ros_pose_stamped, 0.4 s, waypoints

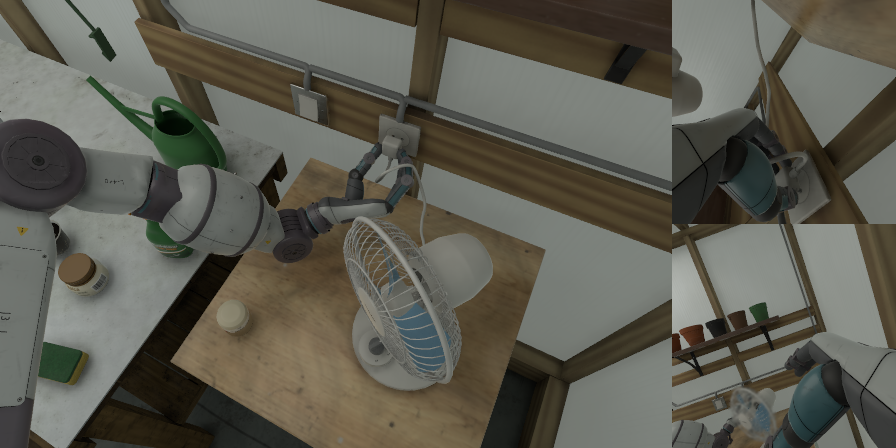R 513 -16 506, -11 86 -49, 90 30 33, 119, tips 21 -14 152, 30 130 154, 6 130 155. L 722 720 207, 65 64 42, -69 72 -3, 29, tips 21 -32 153, 30 -80 155, 6 -82 155. Camera 497 219 895, 10 49 -86, 95 -29 -5
right_pose: {position: {x: 0.5134, y: -0.0156, z: 0.5056}, orientation: {x: -0.437, y: -0.746, z: -0.400, w: 0.305}}
right_gripper: {position: 0.1190}
right_thumb: {thumb_x: 0.0213, thumb_y: -0.0136, thumb_z: 0.1519}
right_index: {index_x: 0.0300, index_y: 0.1295, index_z: 0.1536}
right_middle: {middle_x: 0.0057, middle_y: 0.1302, middle_z: 0.1545}
left_pose: {position: {x: 0.7221, y: 0.7202, z: 0.2074}, orientation: {x: -0.213, y: 0.496, z: 0.306, w: 0.784}}
left_gripper: {position: 0.0290}
left_thumb: {thumb_x: 0.0213, thumb_y: -0.0319, thumb_z: 0.1531}
left_index: {index_x: 0.0302, index_y: -0.0805, index_z: 0.1554}
left_middle: {middle_x: 0.0056, middle_y: -0.0822, middle_z: 0.1550}

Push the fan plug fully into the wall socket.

right_pose: {position: {x: 0.5130, y: -0.0153, z: 0.5059}, orientation: {x: -0.437, y: -0.746, z: -0.400, w: 0.305}}
left_pose: {position: {x: 0.7273, y: 0.7264, z: 0.2083}, orientation: {x: -0.215, y: 0.497, z: 0.306, w: 0.783}}
left_gripper: {position: 0.0143}
left_thumb: {thumb_x: 0.0278, thumb_y: -0.0830, thumb_z: 0.1309}
left_index: {index_x: 0.0290, index_y: -0.0433, index_z: 0.1394}
left_middle: {middle_x: 0.0065, middle_y: -0.0628, middle_z: 0.1475}
